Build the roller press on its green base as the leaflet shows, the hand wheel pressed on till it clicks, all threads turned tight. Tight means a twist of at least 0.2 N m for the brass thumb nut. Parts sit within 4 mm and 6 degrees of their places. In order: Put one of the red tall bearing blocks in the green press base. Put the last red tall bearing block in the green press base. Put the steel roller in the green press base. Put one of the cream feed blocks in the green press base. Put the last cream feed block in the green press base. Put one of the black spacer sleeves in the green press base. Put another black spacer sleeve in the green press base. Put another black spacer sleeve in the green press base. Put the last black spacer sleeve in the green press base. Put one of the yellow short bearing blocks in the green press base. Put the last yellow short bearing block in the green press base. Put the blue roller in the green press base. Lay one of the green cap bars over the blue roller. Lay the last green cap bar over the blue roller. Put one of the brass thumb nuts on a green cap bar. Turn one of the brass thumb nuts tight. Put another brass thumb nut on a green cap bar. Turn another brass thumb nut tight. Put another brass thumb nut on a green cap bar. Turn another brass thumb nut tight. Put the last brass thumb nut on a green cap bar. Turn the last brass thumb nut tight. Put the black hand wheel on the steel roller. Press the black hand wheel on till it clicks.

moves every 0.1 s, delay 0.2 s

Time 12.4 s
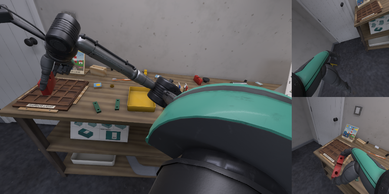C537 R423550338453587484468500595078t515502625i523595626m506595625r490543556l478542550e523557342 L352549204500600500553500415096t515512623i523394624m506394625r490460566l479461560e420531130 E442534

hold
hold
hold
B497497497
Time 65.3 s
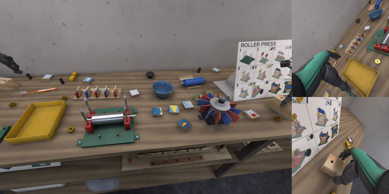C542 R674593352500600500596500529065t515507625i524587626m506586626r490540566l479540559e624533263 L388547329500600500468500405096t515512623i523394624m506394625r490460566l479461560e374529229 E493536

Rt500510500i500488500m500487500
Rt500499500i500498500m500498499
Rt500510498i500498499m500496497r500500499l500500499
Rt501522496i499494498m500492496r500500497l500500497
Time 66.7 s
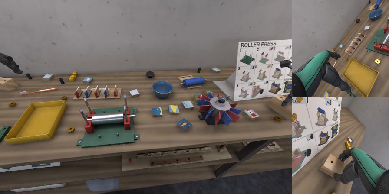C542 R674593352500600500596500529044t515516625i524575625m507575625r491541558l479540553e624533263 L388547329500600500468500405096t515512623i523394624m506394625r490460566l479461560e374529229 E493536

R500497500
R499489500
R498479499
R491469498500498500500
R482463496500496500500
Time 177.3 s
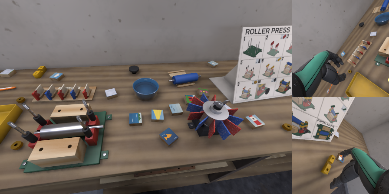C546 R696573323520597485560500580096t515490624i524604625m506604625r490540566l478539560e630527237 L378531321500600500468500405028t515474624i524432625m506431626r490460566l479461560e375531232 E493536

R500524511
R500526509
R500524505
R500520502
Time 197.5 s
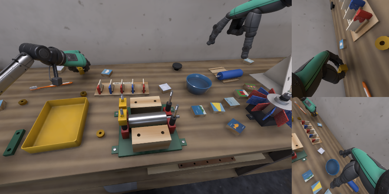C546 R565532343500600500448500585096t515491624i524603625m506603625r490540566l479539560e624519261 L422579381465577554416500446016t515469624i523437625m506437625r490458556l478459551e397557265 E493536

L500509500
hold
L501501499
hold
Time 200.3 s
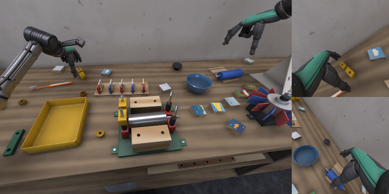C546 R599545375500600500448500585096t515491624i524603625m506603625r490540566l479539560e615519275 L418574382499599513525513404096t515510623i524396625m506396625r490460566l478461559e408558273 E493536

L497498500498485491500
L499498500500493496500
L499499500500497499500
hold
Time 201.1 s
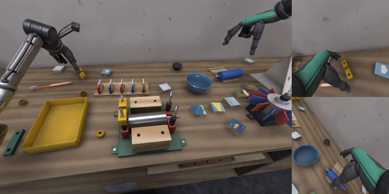C546 R599545375500600500448500585096t515491624i524603625m506603625r490540566l479539560e615519275 L417573383517598512558500418096t515510623i524396625m506396625r490460566l478461559e412556277 E493536

L501522508
L500522503
L500518500
R500499499 L500510500
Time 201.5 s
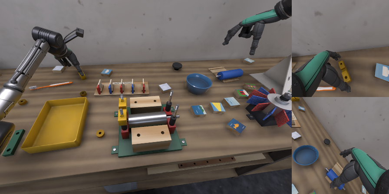C546 R599545375500600500448500585096t515491624i524603625m506603625r490540566l479539560e615519275 L418580386517598511557500418096t515510623i524396625m506396625r490460566l478461559e415557279 E493536

L500503500
hold
hold
L500498499t500491501i500508501m500505500
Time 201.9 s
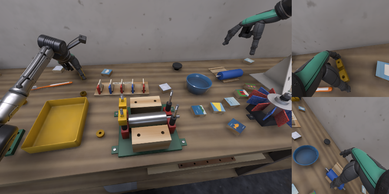C546 R599545375500600500448500585096t515491624i524603625m506603625r490540566l479539560e615519275 L418585387517598512557500418096t515510623i524396625m506396625r490460566l478461559e416559278 E493536

Lt500486501i500514501m500511500
L500498500t500486501i500513501m500512500
L500499500t500497500i500499500m500506500
Lt501489502i499503501m500502500r500500499
Lt501476501i499510501m500507500r500500497l501500498
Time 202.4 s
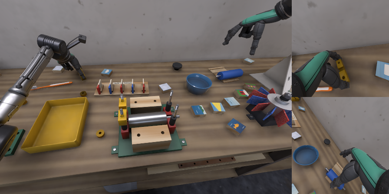C546 R599545375500600500448500585096t515491624i524603625m506603625r490540566l479539560e615519275 L418585387517598512557500418081t514501624i524406625m506405625r490460566l478461559e415559278 E493536

Lt502466499i499516501m500513499
Lt501469498m500515499r500500497l501499497
Lt502469498i499518501m500516499r500500497
Ll501500498
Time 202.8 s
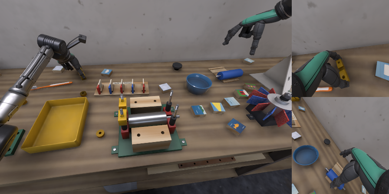C546 R599545375500600500448500585096t515491624i524603625m506603625r490540566l479539560e615519275 L418585387517598512557500418079t515498625i524405626m506405625r490460563l479461558e415558278 E493536

Lr500500497l500500498
L500498499
L500490500t501469498r500499497l500500498
L501481499
L506471496r500499498l500499498
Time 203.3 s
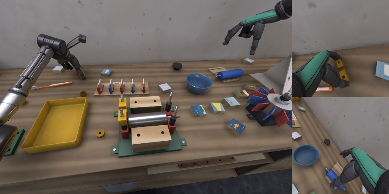C546 R599545375500600500448500585096t515491624i524603625m506603625r490540566l479539560e615519275 L418584387517598512557500418078t515498625i524405626m506405625r490460559l479460554e415558278 E493536

L512464491501501500500
L523459483500503500500r499499498
L533459476500505500500e494497498
L542464470500506500500r499499499l500499499e495500497
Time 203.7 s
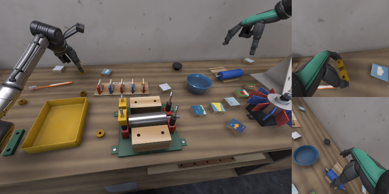C546 R599545375500600500448500585096t515491624i524603625m506603625r490540566l479539560e615519275 L421572384517598512556501417078t515498625i524405626m506405625r490458557l479459552e415556279 E493536

L547472466500507500500
L550480464499507499500
L552486463499507499500
L553488463499507499500
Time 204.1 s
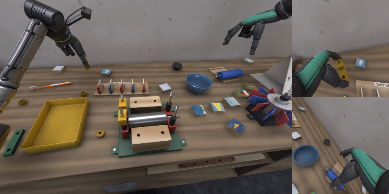C546 R599545375500600500448500585096t515491624i524603625m506603625r490540566l479539560e615519275 L439559371517598511549501413078t515498625i524405626m506405625r490458556l478458551e413557277 E493536

L553489462499507500500
L553488462499508500500
L553488462499508500500
L553488463499507499500e515497509
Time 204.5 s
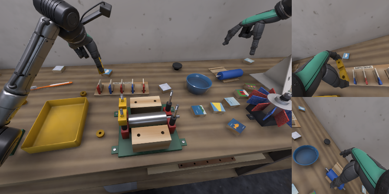C546 R599545375500600500448500585096t515491624i524603625m506603625r490540566l479539560e615519275 L460554356519598509541501409078t515498625i524405626m506405625r490458556l478458551e416560278 E493536

L553488463500507499500e507484511
L553488463500508500500e501472513
L553487462499508500500e501464515
L553487462499507499500e505459516
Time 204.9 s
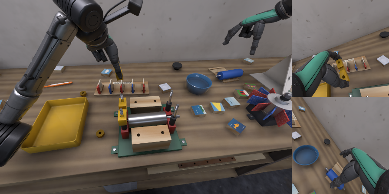C546 R599545375500600500448500585096t515491624i524603625m506603625r490540566l479539560e615519275 L479551342520598507532501405078t515498625i524405626m506405625r490458556l478458551e422559281 E493536

L554488462499507499500e510455516
L554488462500508499500e514452514
L553488463500508500500e520449512
L550489464499507500500e524449509
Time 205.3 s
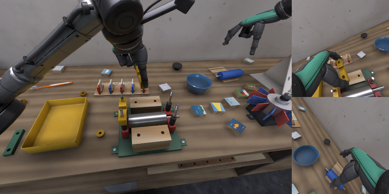C546 R599545375500600500448500585096t515491624i524603625m506603625r490540566l479539560e615519275 L503546325520598505522500402078t515498625i524405626m506405625r490458556l478458551e424543287 E493536

L545492468499506499500e524454505
L530502479499504499500e514468501
L515511490e504482499
L504511497e498494499
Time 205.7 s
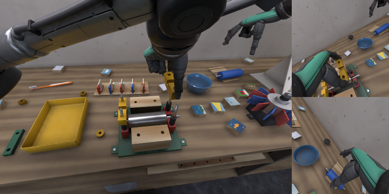C546 R599545375500600500448500585096t515491624i524603625m506603625r490540566l479539560e615519275 L522542311521598503513500401078t515498625i524405626m506405625r490458556l478458551e432523291 E493536

L500504499500501499500e498498499
hold
hold
L501505500500499501500e501498500
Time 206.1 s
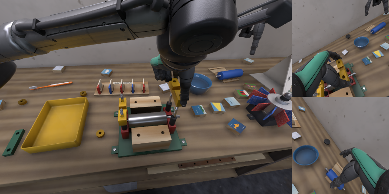C546 R599545375500600500448500585096t515491624i524603625m506603625r490540566l479539560e615519275 L524546310521598502512499401078t515498625i524405626m506405625r490458556l478458551e434518290 E493536

L501511501499499502500e502496500
Re500497499 L501514501e501494499
L500514500e499496499
L500512499
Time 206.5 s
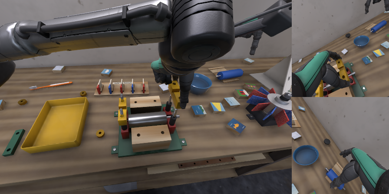C546 R599545375500600500448500585096t515491624i524603625m506603625r490540566l479539560e615519275 L524549310519598501512499401078t515498625i524405626m506405625r490458556l478458551e434517290 E493536

L500511499
L500506500
hold
hold
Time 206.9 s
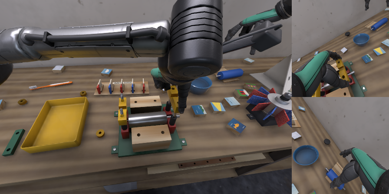C546 R599544375500600500448500585096t515491624i524603625m506603625r490540566l479539560e615518275 L524553310520598501513499401078t515498625i524405626m506405625r490458556l478458551e433517290 E493536

hold
L500499500500499501500
L500497500
L501500500
L500504499
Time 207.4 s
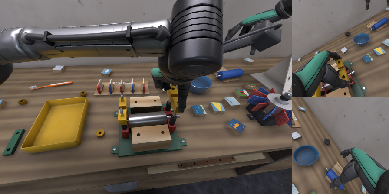C546 R599545375500600500448500585096t515491624i524603625m506603625r490540566l479539560e615518275 L524553310519598501513498401078t515498625i524405626m506405625r490458556l478458551e433517290 E493536

L500504499
hold
hold
Lt503469498r500499500
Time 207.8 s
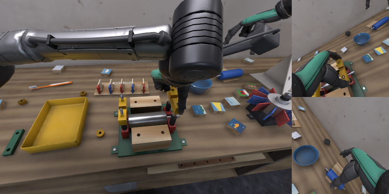C546 R599544375500600500448500585096t515491624i524603625m506603625r490540566l479539560e615518275 L524554310519598501513499401078t514498625i524405626m506405625r490458556l478458551e434517290 E493536

L500501500t503466497i499519500m499518499
L500506500t504464496i499520500
L500512499m500519498
L500516499t504463496
L500516500
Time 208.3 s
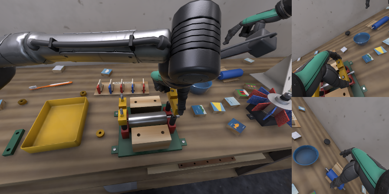C546 R599544375500600500448500585096t515491624i524603625m506603625r490540566l479539560e615518275 L524556310519598501513499401078t514498625i524406626m506405626r490457556l478458551e434518290 E493536

L501513500
L501509500
hold
hold
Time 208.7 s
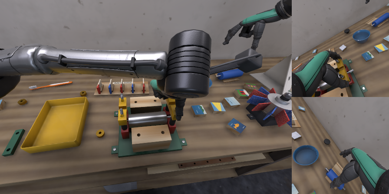C546 R599544375500600500448500585096t515491624i524603625m506603625r490540566l479539560e615518275 L524562310519598501513499401078t515498625i524406626m506405625r490457556l478458551e433521291 E493536

hold
R507508502500503500500t500503500i500498500m500497500 L500500499t502472499i499515501m499514500
R514518505500506500500t500509500i500493500m500492500 Lt501490501i500505501m500505500
R524532510500510500500t500512500i500489500m500488500 Lt500501500i500499500m500499500
R531541512500512500500t500512500i500489500m500488500 Lt500501500i500499500m500499500
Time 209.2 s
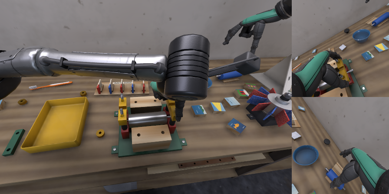C546 R599545375500600500449500586095t515492624i524602626m506602625r490540566l479539560e616519275 L524563310519598501513499401078t515498625i524406626m506405626r490457556l478458551e433522291 E493536

R534545513500514500500t500511500i500489500m500488500 Lt500502500i500499500m500499500
R533543513501514500500t500506500i500496500m500495500 L500498500t500502500i500498500m500498500
R526534510501511500500t500504500i500496500m500495500 L500490500t500506500i500495500m500495500r500501501l500501501
R517523507500507499500t500503500i500499500m500498500 L498479500t500507500i500494500m500494500r500500503l500500503e498488498
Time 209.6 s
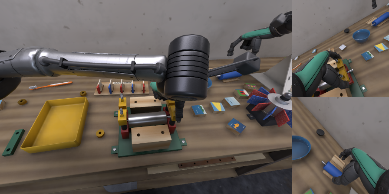C546 R609559379500600499461500592070t515505624i524590626m506589625r490540566l479539560e615523276 L524563310519598501513499401083t514500625i524403625m506403626r490457556l478458551e433522291 E493536

R508510503t501515499i499493500m500493499r500501498l500500498 L491468501500501500500i499497500m500496500r500501504l500501503e492484496
Rt500501500i500500499m500499500r500501500l501500500 L481460503500502501500r500501503l501502506e482481493
R500500499501500500500i500499500 L470456504500504502500t501501500r500503504
Rr500500501l500500501 L461454506500505502500r500502504l500500503
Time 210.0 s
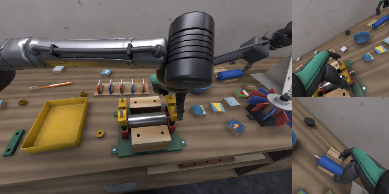C546 R619572383500600500474500597054t515514624i524584626m506582625r490540566l478539559e614527278 L522556310519598501513499401096t514508624i524397625m506397626r490457559l478459553e432518290 E493536

R499500500500500500500 L451464507500506502500t500501500l500500502
L443476508500507503500r500500502
Rt500499500 L438487509500507504500r500500502
L436494509500507504500r500500502l501500501e448512467
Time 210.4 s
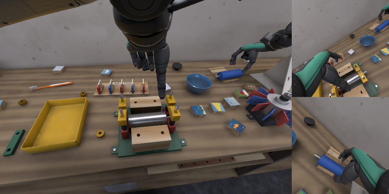C546 R619572383500600500474500597056t515512624i523583626m506582625r490541566l479539560e614527278 L507538313517599500506499400096t515509624i524397625m506397626r490460563l478460558e418513285 E493536

L436497509501508504500e451512462
L436497509501508504500e456512459
L436497509500508504500e462511458
L436497508500507503500
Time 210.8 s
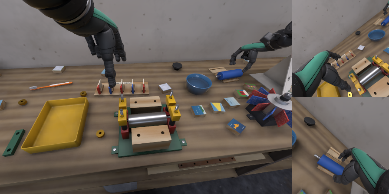C546 R619572383500600500474500597057t515511624i523583626m506582625r490541566l478539560e614527278 L482535316512599500496500400096t515509624i524397625m506397626r490460566l479461560e397517272 E493536

L436497508500507503500
L437496509500508504500
L437496509500508504500
L437497509500508504500
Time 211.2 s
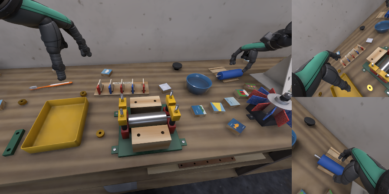C546 R619572383500600500474500596057t515511624i523583626m506582625r490541566l478539560e614527278 L455533320508600499485500401096t515509624i524397625m506397626r490460566l479461560e383522254 E493536

L439497508501508504500
L443498507501507503500
L456498506500505503500
L471498504500504502500e498496492
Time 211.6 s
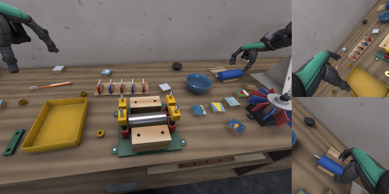C546 R619572383500600500474500596057t515511624i523583626m506582625r490541566l478539560e614527278 L432532323503600499475500403096t515509624i524397625m506397626r490460566l479461560e377525242 E493536

L486499502e499497495
hold
hold
hold
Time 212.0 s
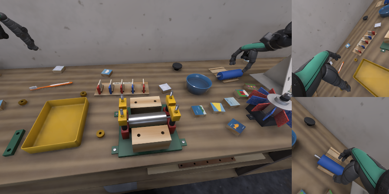C546 R619572383500600500474500597057t515511624i523583626m506582625r490541566l478539560e614527278 L415531326500600500468500405096t515509624i524397625m506397626r490460566l479461560e376524237 E493536

R500499500
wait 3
L501500499
hold
hold
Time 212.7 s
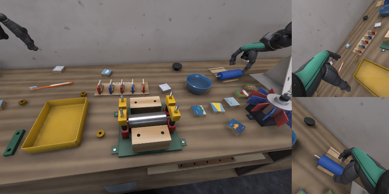C546 R619572383500600500474500597057t515511624i523583626m506582625r490541566l478539560e614527278 L415532326500600500468500405096t515509624i524397625m506397626r490460566l479461560e376525237 E493536

hold
R496504503
R491509505
R491515505
R494519503
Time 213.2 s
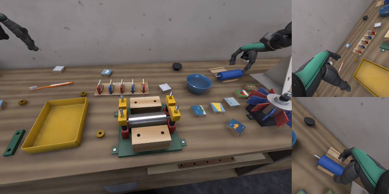C546 R618573384500600500474500597057t515511624i523583626m506582625r490541566l478539560e614527278 L416532326500600500468500405096t515509624i524397625m506397626r490460566l479461560e376525237 E493536

R498521501 L500499500
R499520500
R500518500e499503501
R500515500
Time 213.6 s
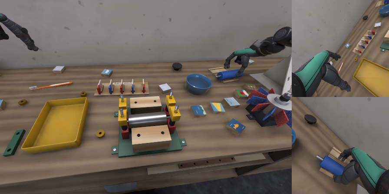C546 R615580385500600500474500596057t515511624i523583626m506582625r490541566l478539560e613529279 L416532326500600500468500405096t515509624i524397625m506397626r490460566l479461560e376525237 E493536

R501508500
hold
hold
hold
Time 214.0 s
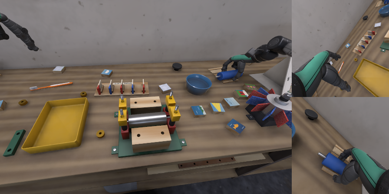C546 R615586385500600500474500596057t515511624i523583626m506582625r490541566l478539560e612531280 L416532326500600500468500405096t515509624i524397625m506397626r490460566l479461560e376525237 E493536

Rt500506500i500495500m500494500
Rt500511500i500489500m500489500
Rt500512500i500488500m500488500
Rt500511500i500487500m500488500
Rt500499500i500498500m500499500
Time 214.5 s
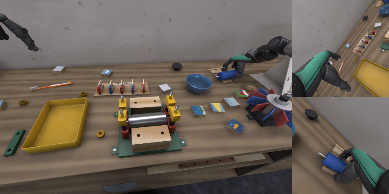C546 R616586385500600500474500596047t515516624i524578626m506577625r490541566l478539560e612531280 L416532326500600500468500405096t515509624i524397625m506397626r490460566l479461560e376525237 E493536

Rt501513497i499494498m500494497r500500498l501500499
Rt502527492i498488496m500489495r500500497l501500497
Rt503536488i498483495m500484494
Rt503534489r500500497l501500497
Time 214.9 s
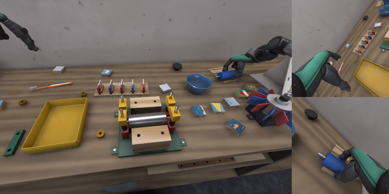C546 R616586385500600500474500596038t515519624i524572626m506572625r490541565l479539559e612531280 L416532326500600500468500405096t515509624i524397625m506397626r490460566l479461560e376525237 E493536

Rt503535488i498480494m499481493r500500497
Rl500500498
Ri498481495r500500497l500500498
hold
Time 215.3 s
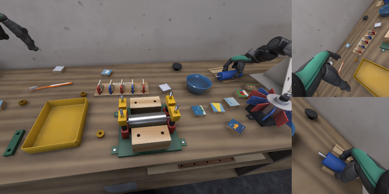C546 R616587385500600500474500596036t515521624i523572625m506572625r490540562l479539556e612531280 L416532326500600500468500405096t515509624i524397625m506397626r490460566l479461560e376525237 E493536

Rm500482494r500501497l500501498
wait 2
Rr500501498l500501498
hold
R499493500
